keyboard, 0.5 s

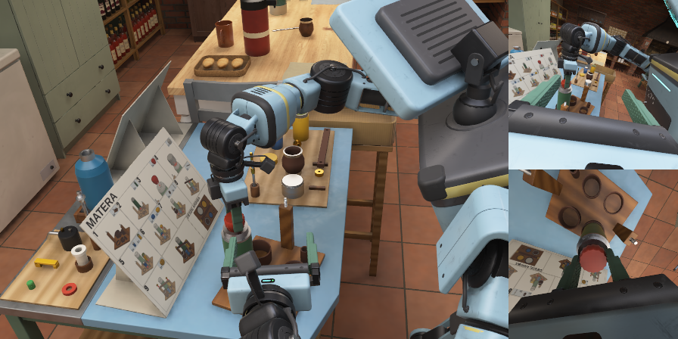R -97 689 811, 0 100 0, 32 0 -95, 44. L -13 526 553, 5 7 100, 100 -5 -4, 110. Base. Camera 909, -4 57 82, 100 8 0

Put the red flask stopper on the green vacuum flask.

R> d1 f5 e7 x10
